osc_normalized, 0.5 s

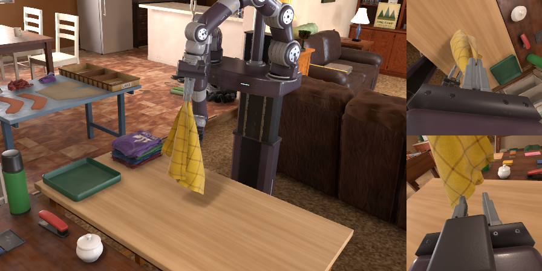R 385 -46 1011, 90 39 -21, 39 -92 -3, 33. L 518 49 1279, 14 -4 -99, 70 -71 12, 2. Base. Camera 1546 858 1711, -75 -53 -40, -60 80 5

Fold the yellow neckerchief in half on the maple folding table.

[0.000, 0.000, 0.000, 0.000, 0.000, 0.000, 0.31, 0.000, 0.000, 0.000, 0.000, 0.000, 0.000, 1.00, 0.000, 0.000, 0.000]
